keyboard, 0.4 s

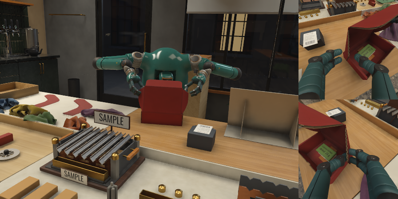R -43 355 1443, 41 63 -66, -83 -3 -55, 0, tips 0 -6 145, 12 7 146, -12 8 145. L 254 338 1426, -58 61 -55, -67 4 74, 29, tips 0 24 145, 12 -23 146, -12 -23 147. Base. Camera 530, 1 26 96, 100 -4 0

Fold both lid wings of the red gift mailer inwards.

L> a10 f14 s12 e1 x14 thumb 0 -6 0 index 0 4 0 middle 0 6 0
